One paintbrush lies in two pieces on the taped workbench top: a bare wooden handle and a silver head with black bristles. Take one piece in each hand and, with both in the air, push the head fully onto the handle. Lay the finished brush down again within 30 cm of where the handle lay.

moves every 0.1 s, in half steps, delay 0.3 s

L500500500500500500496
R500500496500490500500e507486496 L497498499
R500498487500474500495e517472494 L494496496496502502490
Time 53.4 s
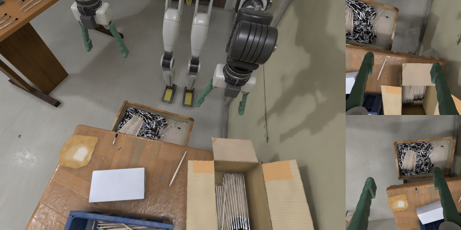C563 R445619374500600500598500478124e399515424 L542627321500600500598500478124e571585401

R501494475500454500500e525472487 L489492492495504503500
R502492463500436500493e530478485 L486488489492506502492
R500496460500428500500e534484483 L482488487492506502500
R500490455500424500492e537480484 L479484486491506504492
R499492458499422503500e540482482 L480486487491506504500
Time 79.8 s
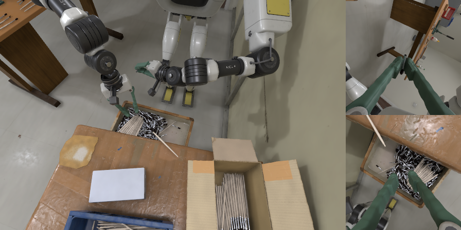C563 R464667335519596480409509459022e399579407 L464661395430543557452412509003e589629371

Re509522496
R498502501498500501504e496528500
R521508485494492510500e533516490
R560520463487478527500e597508476
R578524454483474533500e624502476
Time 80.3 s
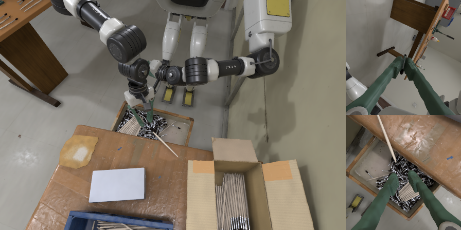C563 R475671327504596472416488446022e421580397 L464662395430543557452412509003e590630371

R566520462485478528500e608504484 L504500498
R538510477488486517500
R513506491495494507500 L498500501
hold
hold
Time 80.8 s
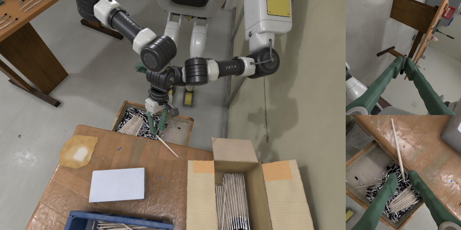C563 R489675319490592462431466436026e441582392 L464662395430543557453412509003e589630371

hold
R500500500
R500504500500500500491
R496518496 L500500500
R492532493500500500490
R491536491
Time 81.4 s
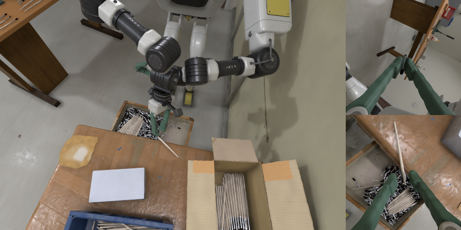C563 R489676318489591461433464435026e445583392 L464662395430543557452412509003e590630371

R493530490
R496522493
R497516495
R500508496
hold
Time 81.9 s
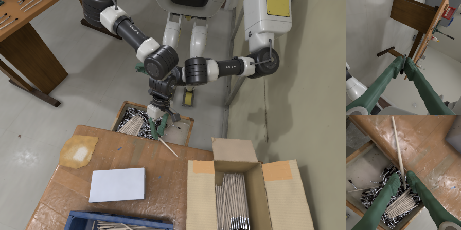C563 R488683316489591461432464436016e445587392 L464662395430543557452412509003e590630371

hold
R500500500500500500484
hold
hold
hold
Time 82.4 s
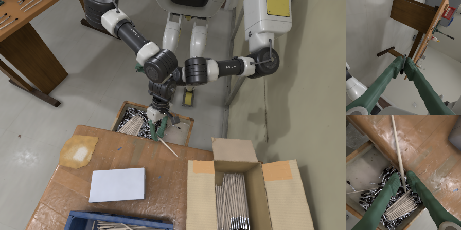C563 R487685316489591461433464435016e446588392 L464661395430543557452412509003e590630371

hold
hold
R499488503
R496476509501502497500
R479466521504510487500
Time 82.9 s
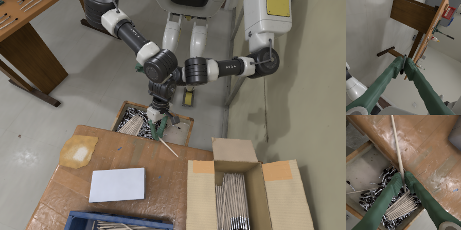C563 R487685316489591461433464435006e446588392 L464661395430543557452412509003e590630371

R463464534509520473500
R453470539511528463500
R451476540513532460500
R452480542512532458500
R452480542512532458500
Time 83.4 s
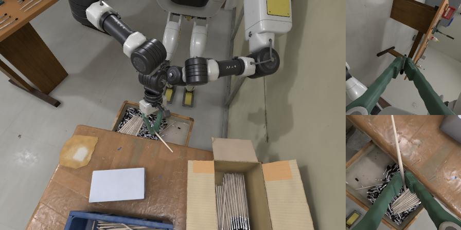C563 R483677321497593464422476442006e435585393 L464661395430543557452412509003e590630371

R454480546513534455500
R455482549513534455500
R462484553512532458500
R465484555512532458500
R470486560512532458500
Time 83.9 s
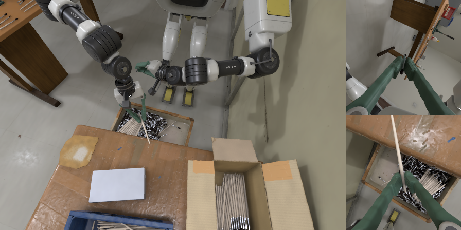C563 R470672333524593471406515468006e403590404 L464662395430543557452412509003e590630371

R473488563512532456500
R477490565512532456500
R480490568512532456500e429534607
R482490572512532456500
R482490572512530458500
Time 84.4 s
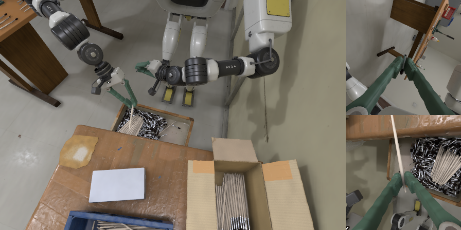C563 R462668348549581468414552500006e378600426 L464662395430543557452412509003e590630371

R488490573510528462500
R495490574508524467500
R506492566505514479500
R513494554502504490500
R514496538501500497500
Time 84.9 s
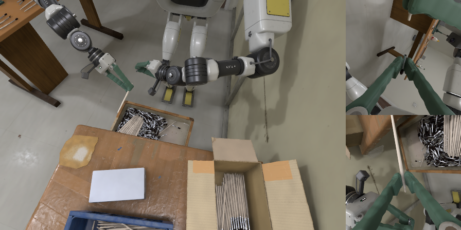C563 R457665368566563459443577528006e362608456 L464662395430543557452412509003e590630371

R511498526
R507498514
R503500505
hold
hold
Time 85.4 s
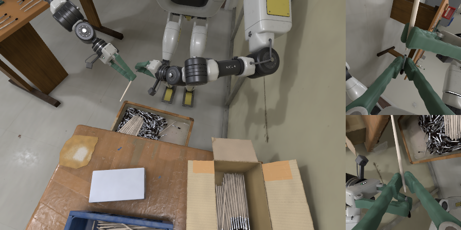C563 R460664379568559457449580531006e358608469 L464662395430543557452412509003e590630371

hold
R502498504500502500500
R503498505
hold
R501500502
hold
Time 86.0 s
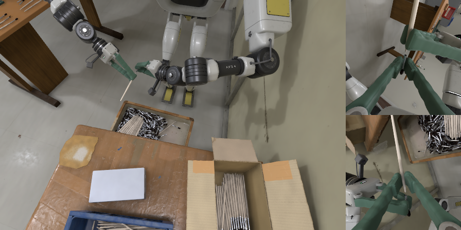C563 R460664380568559457449580531006e358608469 L464662395430543557452412509003e590630371

hold
R501500502
R502498504
R503498505
R502498508
R503500510502500499500
R504500512
